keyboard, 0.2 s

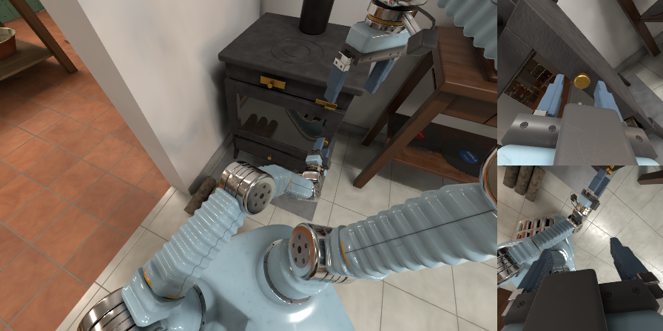R 225 253 373, 0 100 0, 94 0 33, 94. L 302 599 505, 43 0 90, 52 82 -24, 52. Camera 1068, 0 83 57, 100 0 0

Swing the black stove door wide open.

L> d6 f2 w13 x8
